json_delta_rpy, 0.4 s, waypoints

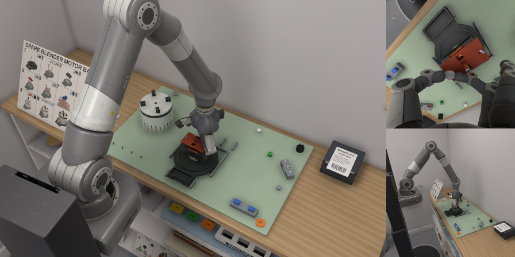R 510 -120 120, 0 0 -100, 75 66 0, 18, tips 0 -23 157, 30 114 165, 0 18 159, -30 111 168. Base. Camera -338 -505 1197, 61 31 -73, 43 -90 -2

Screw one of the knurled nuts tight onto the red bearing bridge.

{"arm": {"position": {"x": 0.7, "y": 0.6, "z": -0.1}, "rotation": {"roll": 0.0, "pitch": 0.0, "yaw": -32.0}, "grip": 0.01, "thumb": {"thumb_x": 0.0, "thumb_y": 13.3, "thumb_z": -6.3}, "index": {"index_x": 0.0, "index_y": -12.7, "index_z": 8.4}, "middle": {"middle_x": 0.0, "middle_y": -21.0, "middle_z": -11.0}, "ring": {"ring_x": 0.0, "ring_y": -3.2, "ring_z": 1.5}}}
